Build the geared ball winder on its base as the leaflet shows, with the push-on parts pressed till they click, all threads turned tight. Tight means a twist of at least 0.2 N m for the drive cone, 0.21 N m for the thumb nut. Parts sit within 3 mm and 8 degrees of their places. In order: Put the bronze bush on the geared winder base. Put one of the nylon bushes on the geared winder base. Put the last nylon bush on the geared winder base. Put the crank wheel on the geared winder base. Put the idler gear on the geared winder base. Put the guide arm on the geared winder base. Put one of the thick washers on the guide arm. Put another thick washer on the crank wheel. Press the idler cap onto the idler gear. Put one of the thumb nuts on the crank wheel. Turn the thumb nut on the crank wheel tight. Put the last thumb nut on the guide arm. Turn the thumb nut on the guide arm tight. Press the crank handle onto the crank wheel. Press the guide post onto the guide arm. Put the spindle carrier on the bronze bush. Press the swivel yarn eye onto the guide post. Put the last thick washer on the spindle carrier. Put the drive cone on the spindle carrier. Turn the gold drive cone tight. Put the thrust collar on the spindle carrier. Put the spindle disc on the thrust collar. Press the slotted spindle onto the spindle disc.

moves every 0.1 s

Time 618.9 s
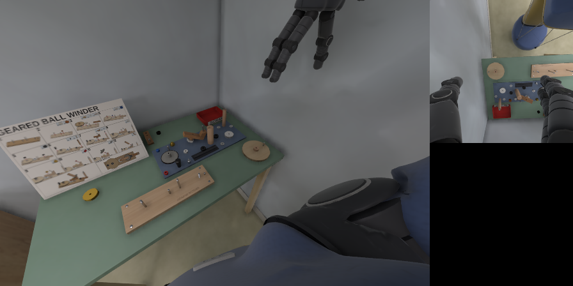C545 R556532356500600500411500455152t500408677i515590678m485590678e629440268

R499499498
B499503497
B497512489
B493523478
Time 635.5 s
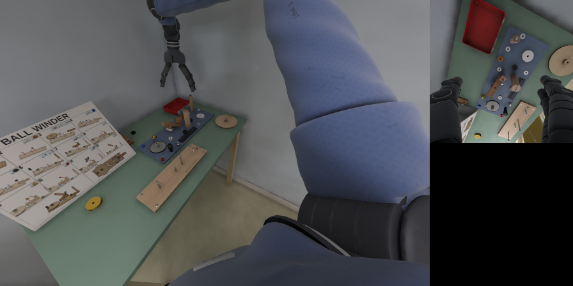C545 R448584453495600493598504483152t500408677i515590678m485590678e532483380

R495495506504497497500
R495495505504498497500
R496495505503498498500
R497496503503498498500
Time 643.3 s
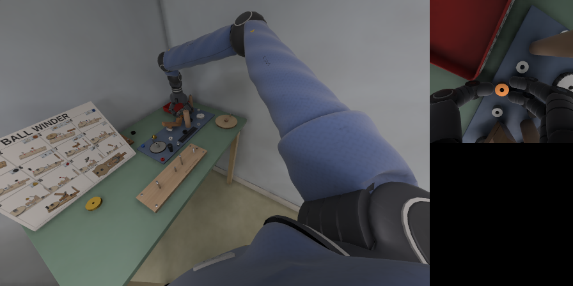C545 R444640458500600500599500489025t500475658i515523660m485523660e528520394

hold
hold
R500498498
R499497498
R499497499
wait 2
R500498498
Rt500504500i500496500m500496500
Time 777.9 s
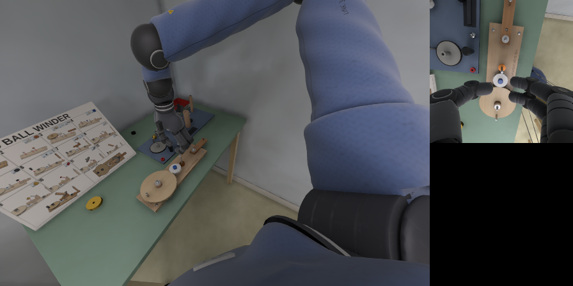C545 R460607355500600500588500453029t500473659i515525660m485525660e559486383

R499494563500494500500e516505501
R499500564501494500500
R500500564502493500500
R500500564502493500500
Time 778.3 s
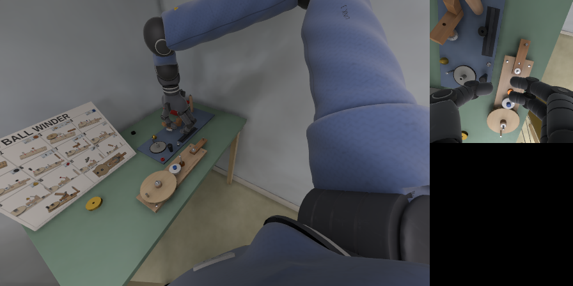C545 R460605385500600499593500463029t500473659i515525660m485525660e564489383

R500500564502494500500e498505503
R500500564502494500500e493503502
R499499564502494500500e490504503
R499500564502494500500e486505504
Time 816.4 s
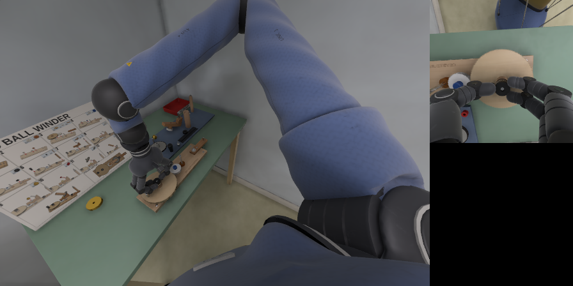C545 R443628327500600500439500421020t500478658i515520660m485521660e522503388

R499498499500549500500
R499498499500549499500
R499498499500548499500e502506503
R499498499500548499500
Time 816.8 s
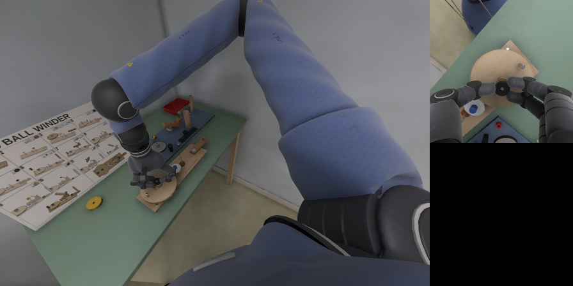C545 R443628326500600500402500481020t500478658i515520660m485521660e523505389

R500498498500548499500e503505502
R500498499500547499500
R500498499500533500500
R500498499
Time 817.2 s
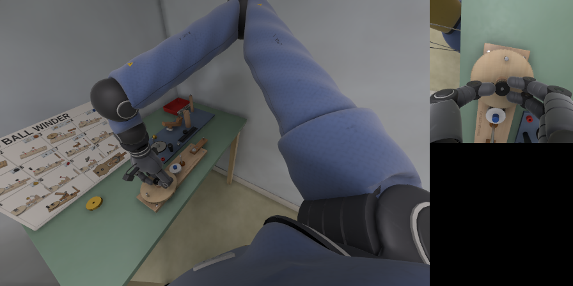C545 R443627326500600500409500542020t500478658i515520660m485521660e523506390

R500498499500502500500
hold
Rt500504499i500496498m500494497
Rt500502499i500498499m500497498
R500498499500498500500t500499500i500501500m500501500
R500498499500495500500t500498500i500502500m500502500
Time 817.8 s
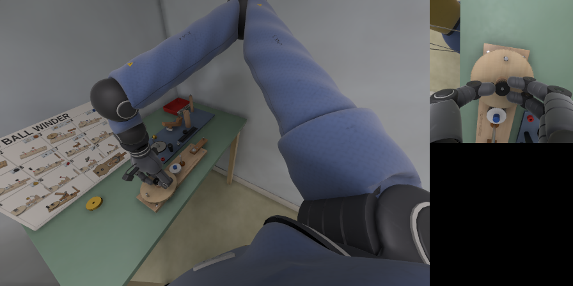C545 R443627326500600500410500543021t500477658i515520660m485521660e523507390

R500498499500492500500t500497500i500503500m500503500
R500499499500479500500e502496499
R499499500500463501500
R499499500500453501500i500502500
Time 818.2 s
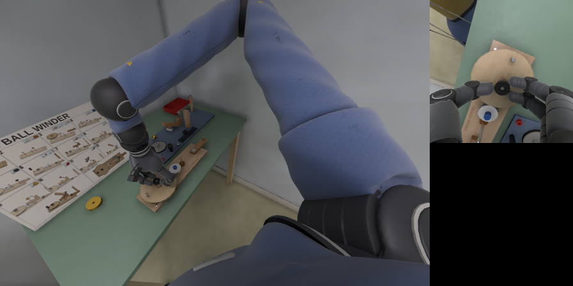C545 R443627326500600500401500513026t500475658i515523660m485524660e523505389

R500499500501451500500e500496499
R500499500501452500500
R499499499500452501500t500500501e502494498
R499499500500452501500
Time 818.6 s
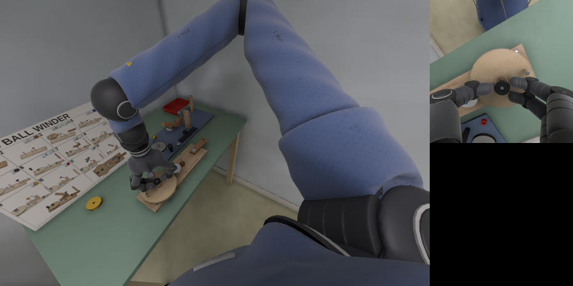C545 R443628327500600500417500444027t500474658i515524660m485524660e523503388

R499498500500451501500
R498499499500451500500e499497498
R498499499500452500500
R498499499501452501500e500495498
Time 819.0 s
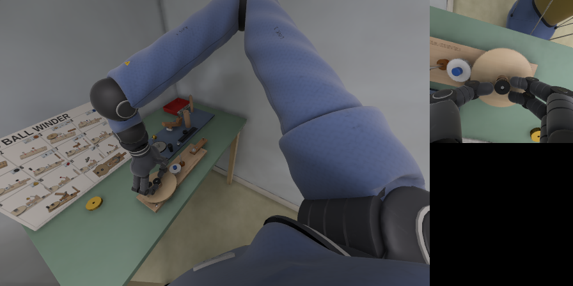C545 R443627327500600500466500406027t500474659i515524660m485524660e522501387

R499499499501452501500
R499499498500452501500e500495497
R498499498500452500500
R499498498500452500500
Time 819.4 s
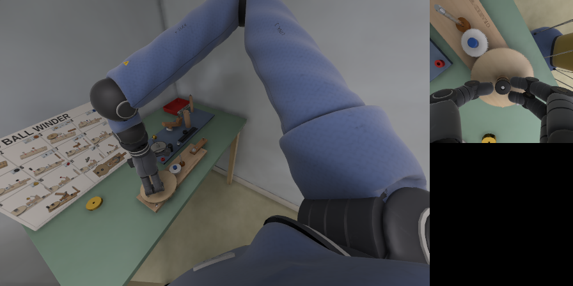C545 R442628327500600500544500410027t500474659i515524660m485524660e521498386

R499499498500451501500e501496498
R499499498500451501500
R499499497500452501500
R499499497500452501500e500495497
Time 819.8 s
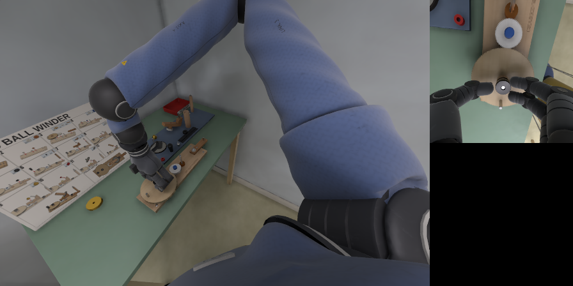C545 R442628326500600500592500461027t500474659i515524660m485524660e521496385

R499499498501452501500
R500498498501452501500
R500499498500452500500e500496498
R500499498500451500500
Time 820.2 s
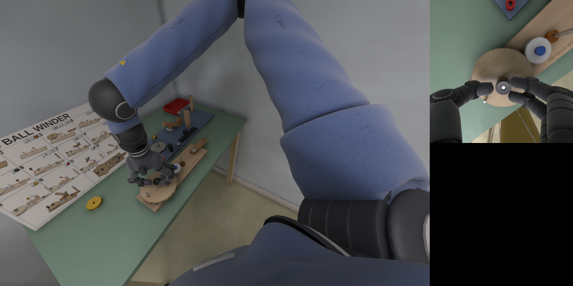C545 R442627326500600500597500522028t500474659i515525660m485524660e520493383

R500499498500452501500
R501499498500452501500e503495498
R501499498500462500500
R500498498500481500500
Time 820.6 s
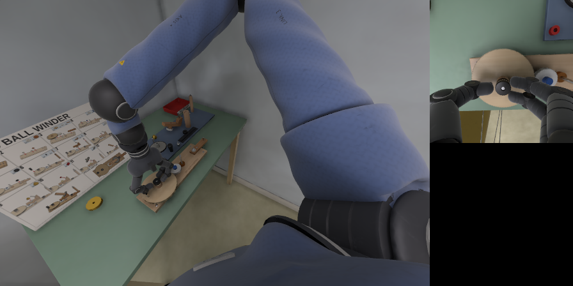C545 R442627326500600500556500583028t500474659i515525660m485524660e519490382

R499499499
hold
hold
R500499498500501500500t500505500i500495500m500495500
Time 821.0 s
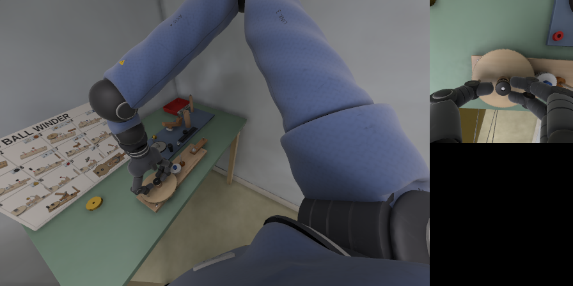C545 R442627326500600500552500585028t500474659i515525660m485524660e520490382

R500499498500502500500
R500499499500505500500t500505500i500495500m500499500
R499499499500510500500t500503500i500500499m500501500
R499499499500525500500t500504497i500496498m500495498
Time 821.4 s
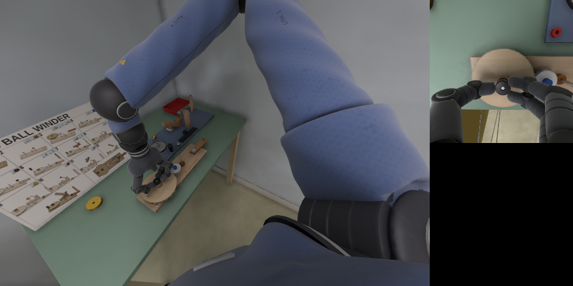C545 R442627326500600499559501581021t500478659i515521661m485523661e520491382

R499499499501540499500t500509494i500491495m500489495e500505503
R499499500500547499500t500510493i500488495m500487494
R498499499500548499500t500512493i500488494m500487494e502505503
R499499499500548500500t500512493i500487494m500486494
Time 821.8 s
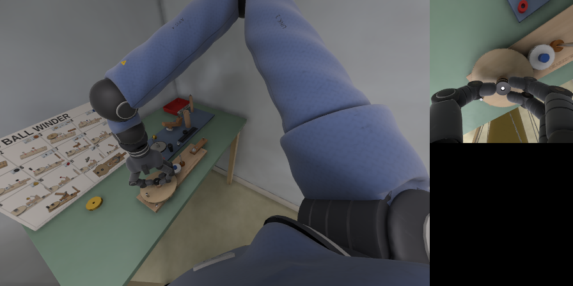C545 R442627326500600500595500530019t500480658i515521660m485521660e520493383

R499499499501548499500m500486493
R499499499500548499500e502507504
R499499499500548500500
R499499499500548500500
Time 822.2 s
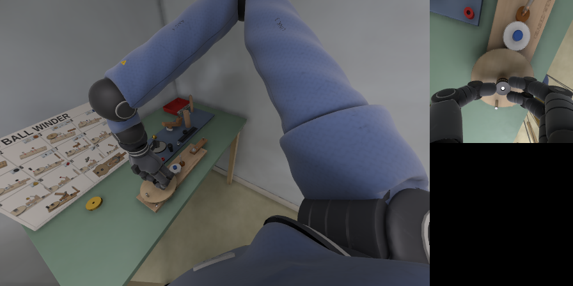C545 R442627327500600500592500460019t500480658i515521660m485521660e521496385

R499499499500548499500e502507504
R499499499500548499500
R500499499500548500500e504506503
R500499499500547500500
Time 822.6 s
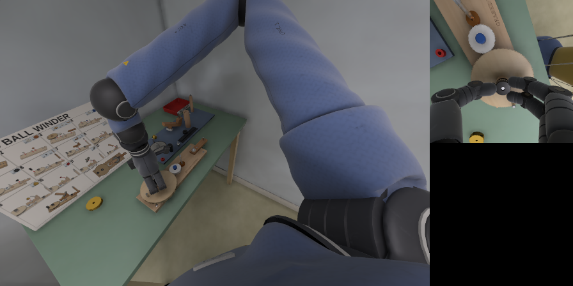C545 R443628327500600500544500410019t500480658i515521660m485521660e522498386

R499499498500538499500
R499499498500525499500
R499499498501519500500
R499499498501517500500
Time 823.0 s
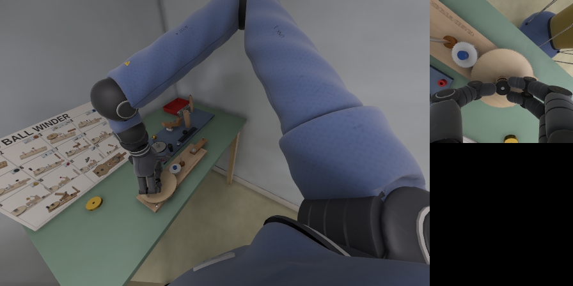C545 R443628327500600500501500400019t500479658i515521660m485521660e522500387

R499499498500517500500e503501501
R499499499500517500500
R499499499500514500500
R499499499500509500500
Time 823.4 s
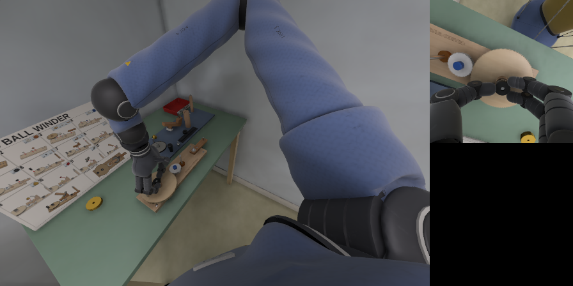C545 R443628327500600500479500402019t500479658i515520660m485521660e522501387

R498499499500507500500
R498499499500506500500
R498499499500506500500
R499499499500498500500
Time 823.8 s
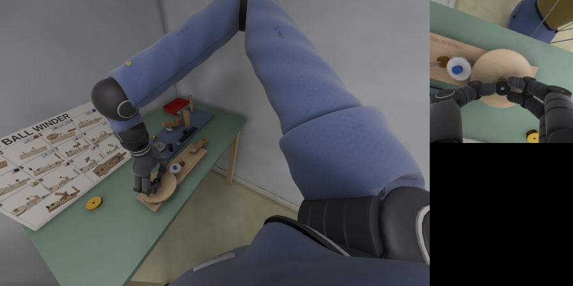C545 R443628327500600499471499404019t500479658i515520660m485521660e522501388

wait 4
Rt500507497i500494497m500493497
Rt500499500i500499500m500499500
Rt500498500i500501500m500501500
Rt500497500i500503500m500503500
